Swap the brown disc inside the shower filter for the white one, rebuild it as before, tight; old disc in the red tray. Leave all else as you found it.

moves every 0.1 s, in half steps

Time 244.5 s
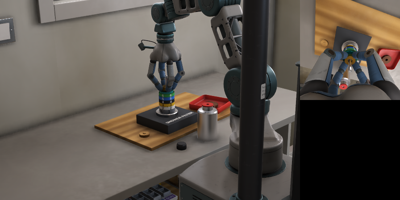C519 R509636675500600500599500517025t500478657i522500657m500522657r478500657e548553617

R500500500500606500500t500511495i482500491m501482491r517500492
R500500500500580500500t500504499i494500498m500494498r506500498
R500500500500542500500t500499500i501500500m500501500r499500500
R500500500500480500500t500497500i503500500m500503500r497500500
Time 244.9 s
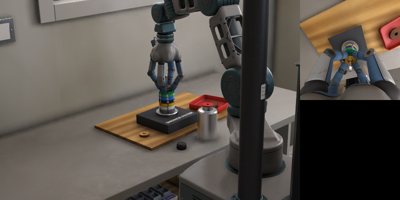C519 R509636675500600500592500462028t500477658i524500658m500523658r477500658e546552617

R500500500500424500500t500495499i505500499m500505499r495500499
R500500500500396500500t500490499i509500499m500510499r490500499
R501500502500390500500t500492500r492500500
R500500500500390500500t500496500i504500500m500504500r495500500
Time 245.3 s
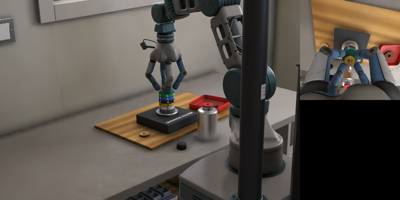C519 R509636675500600500597500525045t500468657i531500657m500532657r468500657e547553617

R500500500500392500500r499500500e511508506
R500500500500392500500
R500500500500390500500
R498500501500390500500
